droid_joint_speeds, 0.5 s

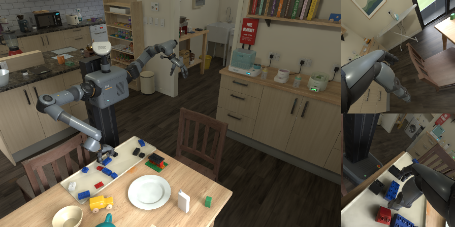R joints 51 99 -78 117 132 -53 -94, 378 -324 47, -1 0 -100, -16 99 0, 75, tips 16 1 124, 28 92 125, 6 92 125, -13 40 67. L joints 97 125 -70 115 -80 78 -151, 432 378 432, 1 0 -100, -97 -26 -1, 96, tips 17 13 122, 29 -106 123, 6 -107 125, -18 -107 121. Torso joints 608. Base. Camera 1450 -944 1106, -54 66 -52, 77 64 0

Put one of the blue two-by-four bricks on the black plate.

[-0.05, -0.09, -0.02, -0.07, -0.03, 0.05, -0.03, 0.32, 0.002, 0.009, 0.000, 0.000, -0.011, 0.000, 0.000, -0.009, 0.000, 0.000, 0.000, 0.000, 0.00, 0.00, 0.00, 0.00, 0.00, 0.00, 0.00, 0.00, 0.000, 0.000, 0.000, 0.000, 0.000, 0.000, 0.000, 0.000, 0.000, 0.000, 0.000, 0.000, 0.000, 0.000, 0.000, 0.000]
